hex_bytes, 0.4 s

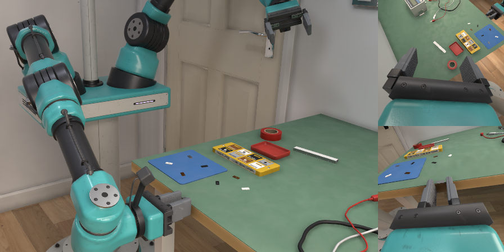R -3 448 770, 81 0 59, 59 0 -81, 24. L 290 143 1214, 12 52 -85, -96 27 3, 94. Camera 442, 1 34 94, 100 -3 0

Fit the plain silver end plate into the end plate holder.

7FA7FF7F7800800800BE97FF8007FF800800800000
